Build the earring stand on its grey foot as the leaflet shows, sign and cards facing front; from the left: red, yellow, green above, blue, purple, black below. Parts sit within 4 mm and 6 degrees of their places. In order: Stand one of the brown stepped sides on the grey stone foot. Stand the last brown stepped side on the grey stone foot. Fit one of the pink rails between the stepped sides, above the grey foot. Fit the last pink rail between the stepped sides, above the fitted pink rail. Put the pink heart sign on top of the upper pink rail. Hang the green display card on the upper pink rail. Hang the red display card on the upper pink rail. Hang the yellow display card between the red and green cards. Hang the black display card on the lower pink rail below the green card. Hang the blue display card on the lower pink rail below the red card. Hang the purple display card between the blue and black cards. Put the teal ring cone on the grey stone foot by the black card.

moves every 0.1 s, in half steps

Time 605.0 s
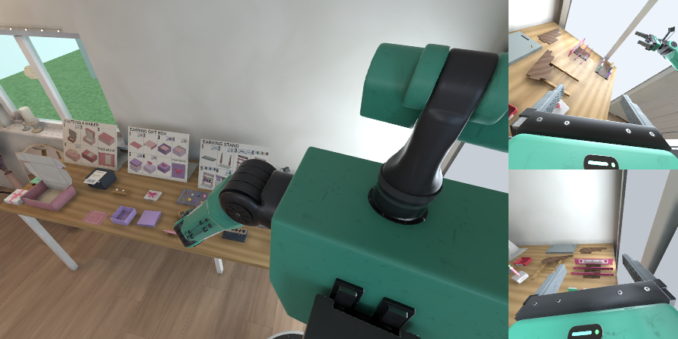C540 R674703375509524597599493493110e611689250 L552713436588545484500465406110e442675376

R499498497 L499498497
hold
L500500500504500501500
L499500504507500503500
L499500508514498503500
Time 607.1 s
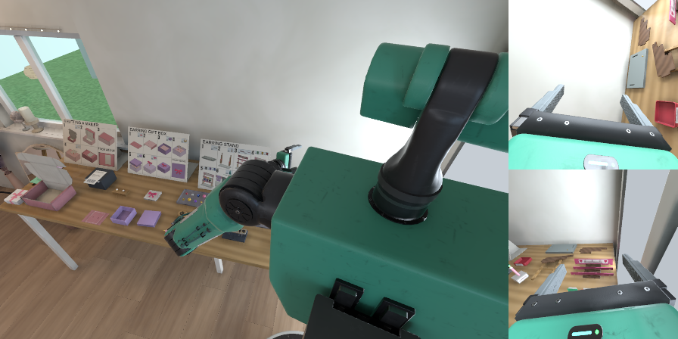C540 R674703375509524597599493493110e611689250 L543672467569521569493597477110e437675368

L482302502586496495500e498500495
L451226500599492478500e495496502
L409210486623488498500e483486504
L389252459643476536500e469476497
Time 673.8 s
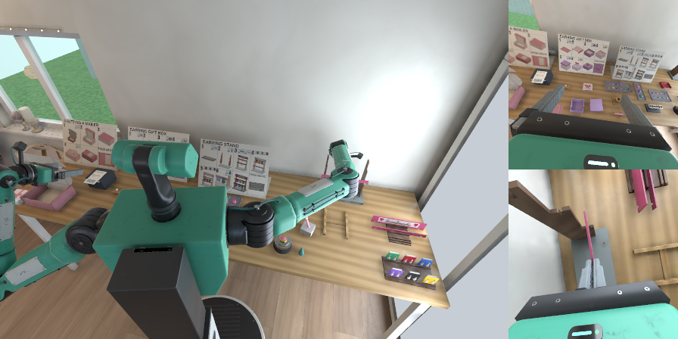C540 R625743504541591490476500403003e580668422 L319654431526553580595500469110e284706347

hold
hold
hold
R500498496
R498498495501500503500
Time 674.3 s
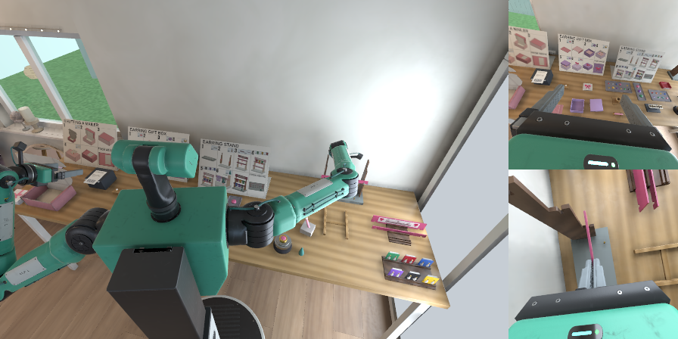C540 R625743504541590490476500403003e580669422 L319654431526553580595500469110e284706347

R498504495
R499510497
R499516497
R498518499
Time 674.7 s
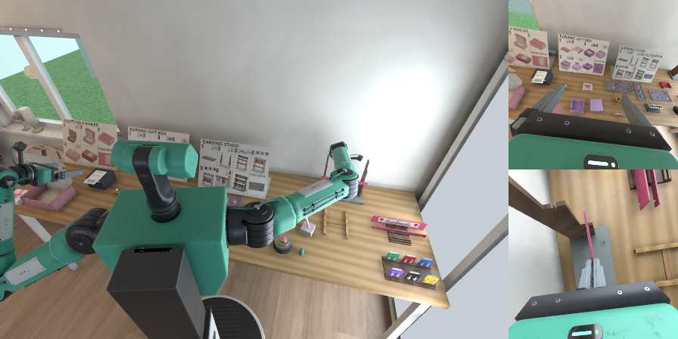C540 R624745503540591490476500403003e580670422 L319654431526553580595500469110e284706347

R498518499
R499516497
R500510496
hold
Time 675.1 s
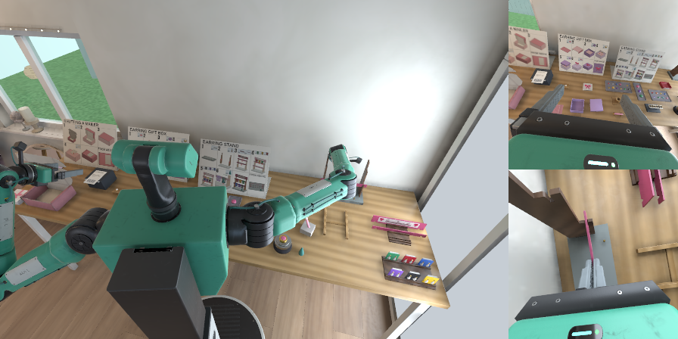C540 R624749504541591490476500403003e579672423 L319654431526553580595500469110e284706347

R499500497
hold
hold
R499498497
R498496499500500500514
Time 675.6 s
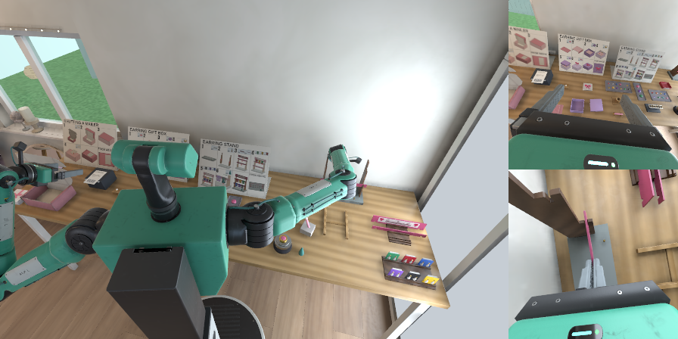C540 R624749504541591490476500403003e579672423 L319654431526553580595500469110e284706347

R499496497500500500512
hold
hold
hold
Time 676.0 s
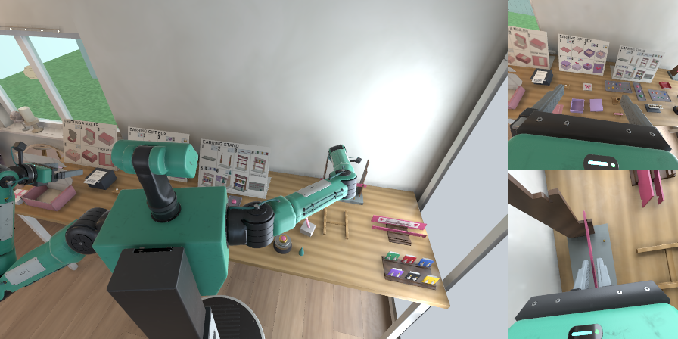C540 R624749503541591490476500403015e579671423 L319654431526553580595500469110e284706347

hold
hold
R499478497
R500456496e507474494
R498434484
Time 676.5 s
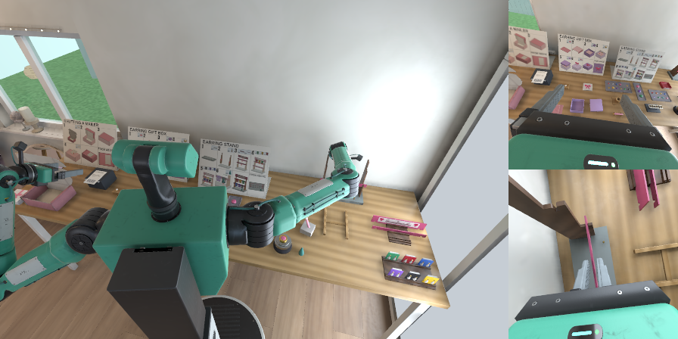C540 R624743503541591490476500403015e580669422 L319654431526553580595500469110e284706347

R497422469
R513428445
R533446425499500497500
R552476415498500495500
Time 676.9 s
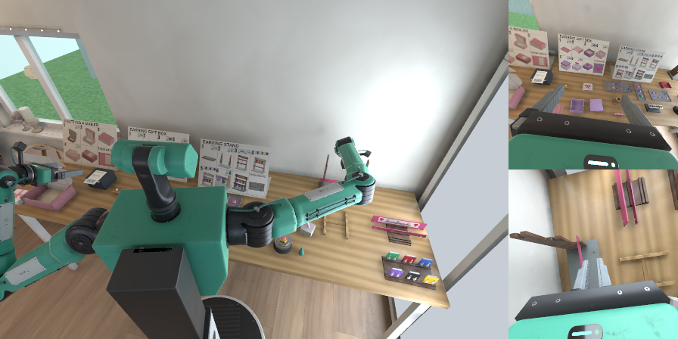C540 R629730490542590490476500403015e588662408 L319654431526553580595500469110e284706347

R565502416498502493500
R572518421498502493500
R574522421498500495500
R572522421498500495500
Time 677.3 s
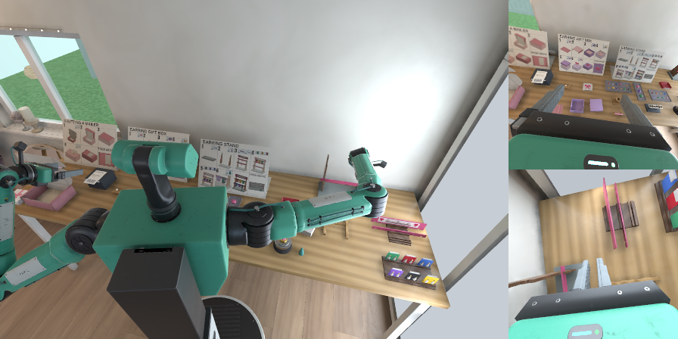C540 R644734473546588488476500403015e593663394 L319654431526553580595500469110e284706347

R572520419498500493500
R570520420498500493500
R572520421498500493500
R571522422498500493500
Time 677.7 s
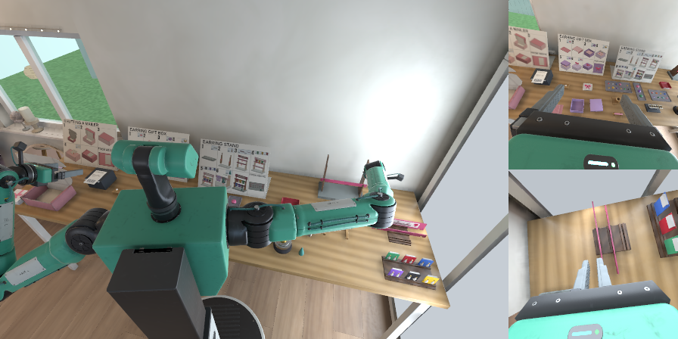C540 R660739456551585487476500403015e595663383 L319654431526553580595500469110e284706347

R569524422498500493500
R568528424498502493500
R562534430498500493500
R547550445
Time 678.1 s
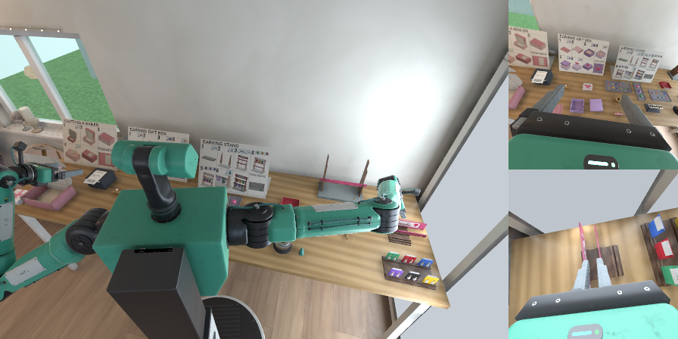C540 R675746440555583486476500403015e596663378 L319654431526553580595500469110e284706347

R532560461499500497500
R517558479
R506546490
R500524496
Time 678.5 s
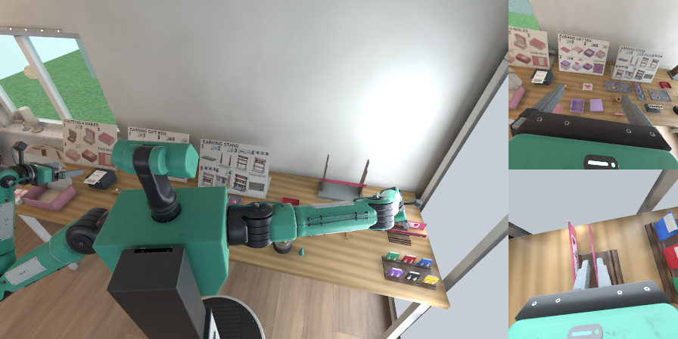C540 R678758436555582485476499403015e595666383 L319654431526554580595500469110e284706347

hold
hold
R498496499
R500500500
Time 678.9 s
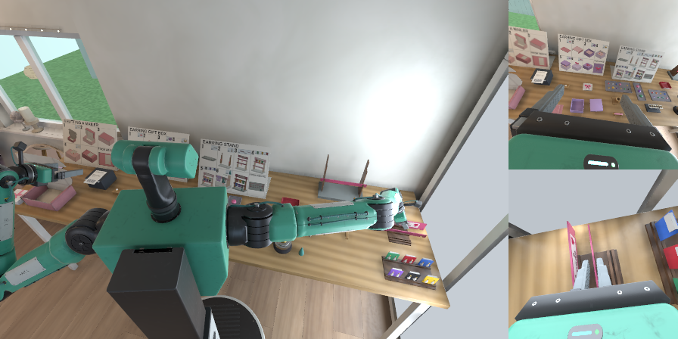C540 R678758436555582486476499403015e595666383 L319654431526553580595500469110e284706347

R503516499
R508532497
R508536497e491514533
R503532497503500499500
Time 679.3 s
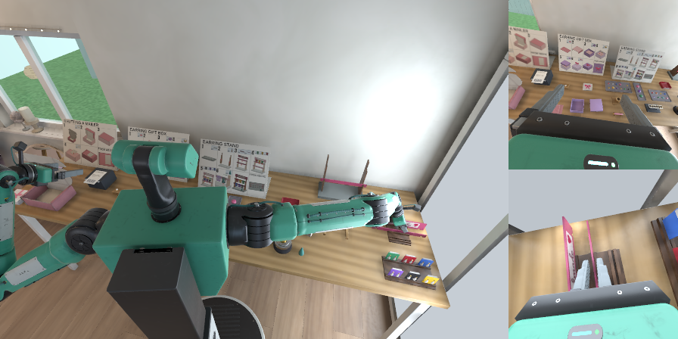C540 R680765436556582486476500403015e594669388 L319654431526553580595500469110e284706347

R500524500
R499520497
R499508497
hold
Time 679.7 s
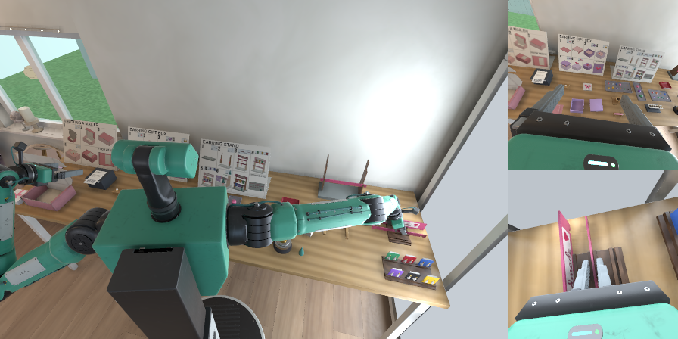C540 R680769435556582486476500403015e593671391 L319654431526553580595500469110e284706347

hold
R499496497500500500485
hold
R498498499
hold
R498496499
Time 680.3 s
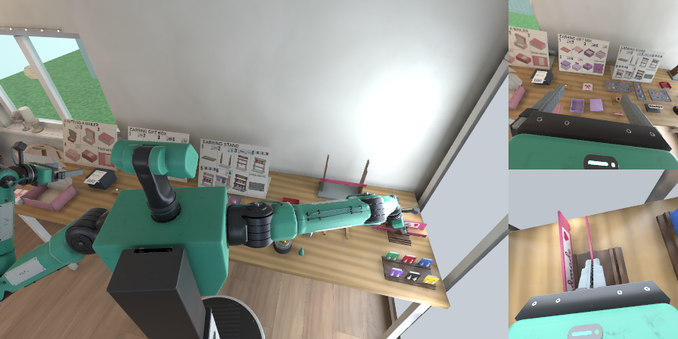C540 R680769435556582486476500403003e593671391 L319654431526553580595500469110e284706347

R499482497
R499466497
R497462497
R499466497
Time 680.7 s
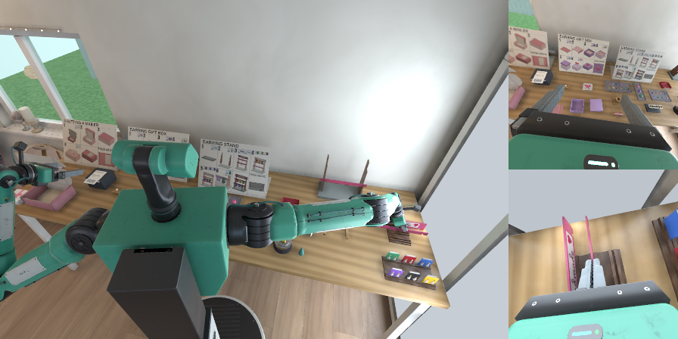C540 R680764435556582486476500403003e594668387 L319654431526553580595500469110e284706347

R498478499
hold
hold
hold
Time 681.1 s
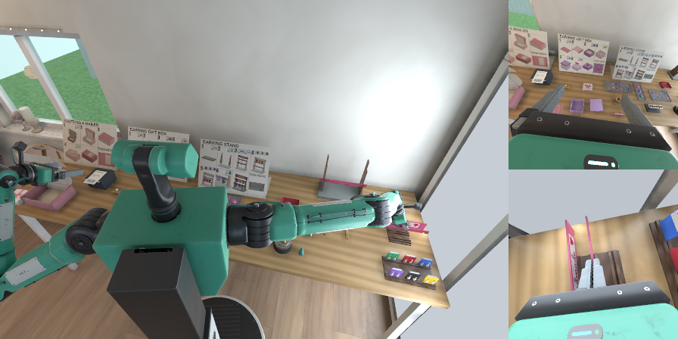C540 R680761435556582486475500403003e594667386 L319654431526553580595500469110e284706347

R497470501
R493440506
R479418520
R466414538
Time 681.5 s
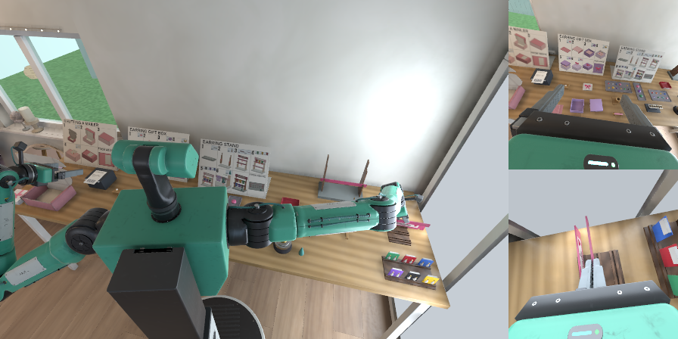C540 R678751438555582486476500403003e595664381 L319654431526553580595500469110e284706347

R454424557
R445440569
R440450577
R438454577
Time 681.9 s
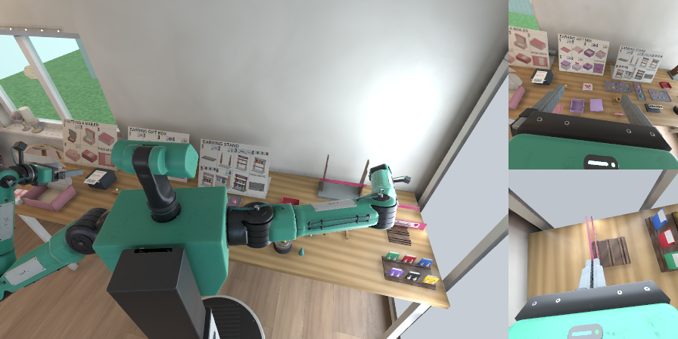C540 R665736455555582486476500403003e595663382 L319654431526554580595500469110e284706347

R435456578
R436456576
R436456576
R437456579e486492559
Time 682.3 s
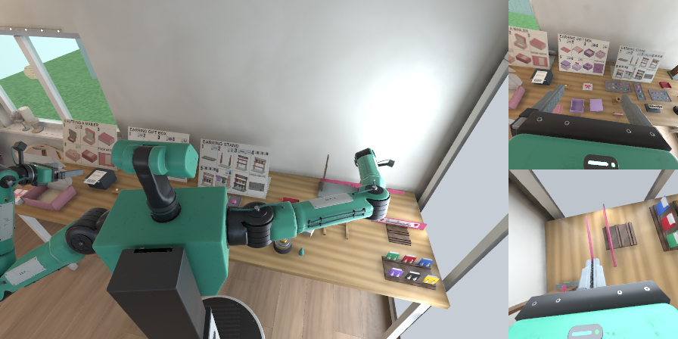C540 R651727472555582486476500403003e593663392 L319654431526553580595500469110e284706347

R438456577e484488564
R438456577
R436456576
R437456579
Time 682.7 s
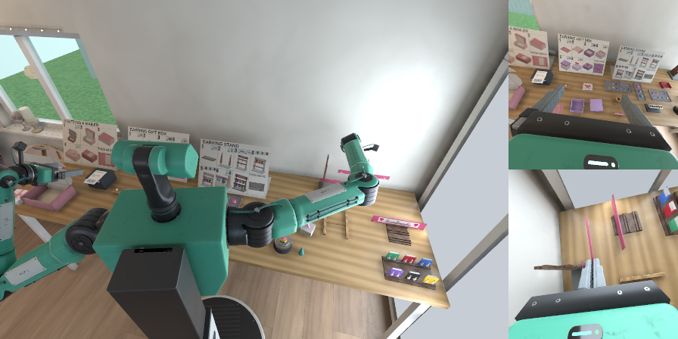C540 R638718490555582486475500403003e589660405 L319654431526553580595500469110e284706347

R438462577
R441470576
R455496566
R470524555500498500500
